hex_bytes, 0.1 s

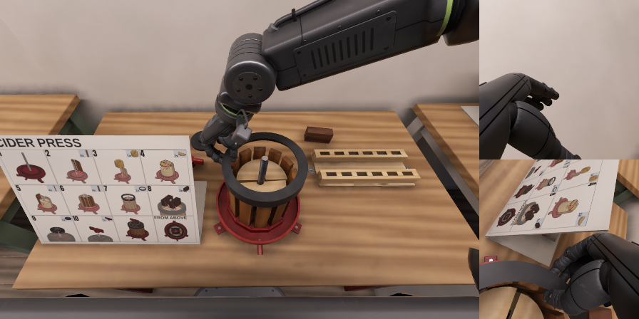R -24 355 258, 30 95 -8, -92 31 24, 12, tips 13 29 104, 20 53 105, 5 53 105, -8 36 47, -18 35 43. L -403 165 325, 27 79 56, -34 62 -71, 81, tips 13 10 103, 18 -89 104, 3 -90 105, -11 -90 102, -24 -88 86. Base. Head 0 54. Camera 584, 0 81 58, 100 0 0

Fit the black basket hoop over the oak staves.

7F680A81A7EF8037FEFFF800800800800800800800800800800800800800800800800800800800800800000800800800800800800800800800800800800800800800800800800800800
